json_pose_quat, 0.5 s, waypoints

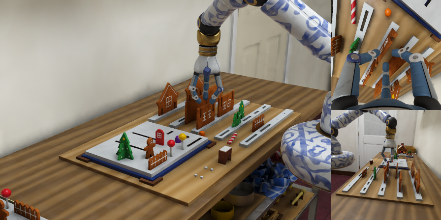R 472 -222 895, 0 1 -100, 91 -41 0, 32, tips 0 -24 147, 21 12 147, -21 12 147. Camera 314 1274 1397, 18 -92 -34, -98 -20 1
{"arm": {"position": [0.472, -0.222, 0.895], "rotation": [0.004, -0.838, -0.545, -0.004], "gripper": 0.032, "thumb": [0.000, -0.024, 0.147], "index": [0.021, 0.012, 0.147], "middle": [-0.021, 0.012, 0.147]}}

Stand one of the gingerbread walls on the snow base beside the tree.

{"arm": {"position": [0.471, -0.223, 0.857], "rotation": [0.005, -0.836, -0.549, -0.004], "gripper": 0.012, "thumb": [0.000, -0.011, 0.147], "index": [0.011, 0.006, 0.147], "middle": [-0.011, 0.006, 0.146]}}
